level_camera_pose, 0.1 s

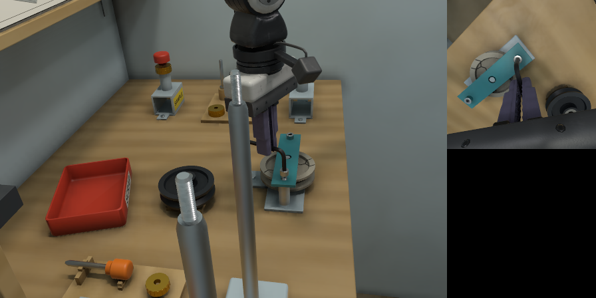R 38 319 522, 4 100 -4, -63 0 -78, 5. Base. Camera 421, -4 52 85, 100 8 0
R510580381504600496437500422005 B500500500

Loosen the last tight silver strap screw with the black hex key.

R509577381504600496439500421000
